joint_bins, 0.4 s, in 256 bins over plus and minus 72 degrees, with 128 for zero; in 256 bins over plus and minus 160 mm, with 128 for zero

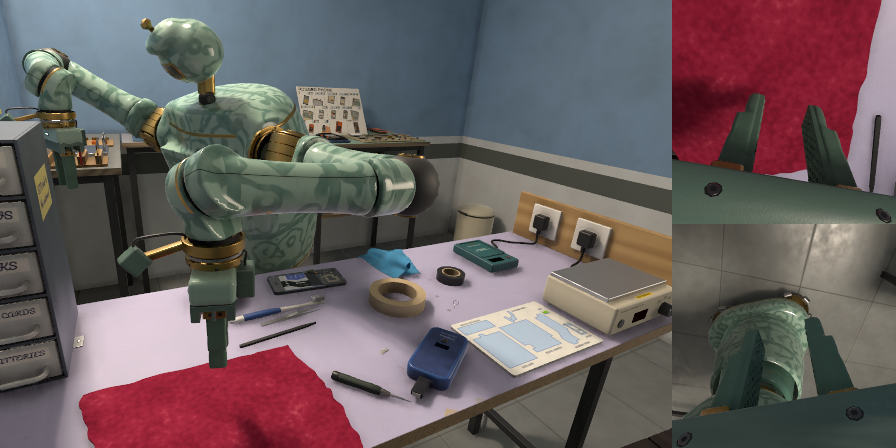R joints 153 48 -111 131 -91 99 -135, 410 -183 171, 0 -1 -100, 1 -100 1, 32. L joints 134 83 -108 107 -124 116 -53, 479 457 92, 1 0 -100, -63 -78 0, 30. Torso joints 141. Base. Camera 729 827 419, -74 -58 -34, -63 78 5

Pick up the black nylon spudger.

128 128 128 128 128 128 128 74 128 128 128 128 128 128 128 70 128 73 104 149
